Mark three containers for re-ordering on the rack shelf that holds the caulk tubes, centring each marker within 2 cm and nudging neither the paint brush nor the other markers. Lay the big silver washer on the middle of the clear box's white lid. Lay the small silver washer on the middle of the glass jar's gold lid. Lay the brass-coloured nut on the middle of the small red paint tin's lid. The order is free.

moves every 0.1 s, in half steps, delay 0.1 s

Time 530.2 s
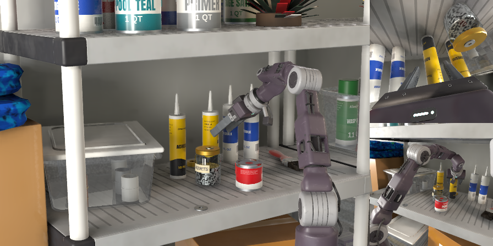C511 R528606738440564547439500421071e578553646

hold
hold
R490504509
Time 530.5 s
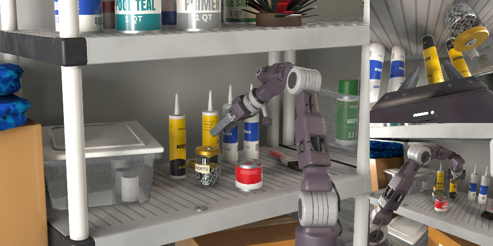C511 R527606739440564547438500421071e578553647

R477508518
R469510524
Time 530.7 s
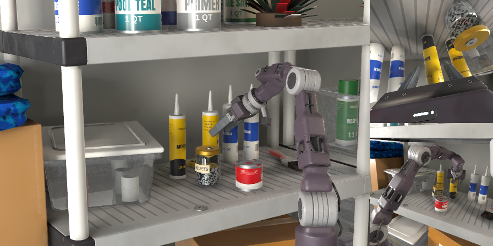C511 R526606740440564547438500421071e577554647

R467510524
R471508523
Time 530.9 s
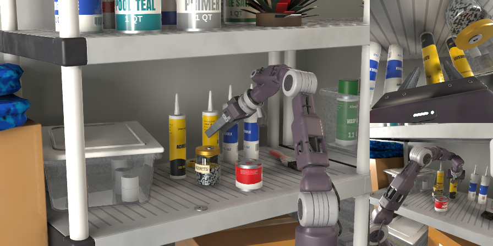C511 R523607742440564547438500421071e576555650

R477506518
R486504510
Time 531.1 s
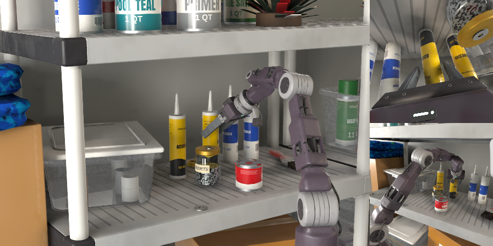C511 R520608744440565547438500421071e574557652

hold
hold
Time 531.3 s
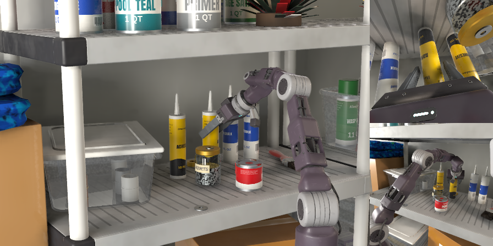C511 R519608745440564547438500421071e572558654

R500500500500498500493
hold
hold
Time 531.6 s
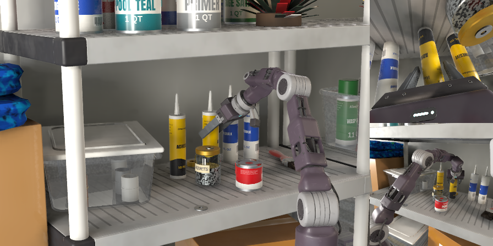C511 R519608745440564547439500421071e572558654

hold
hold
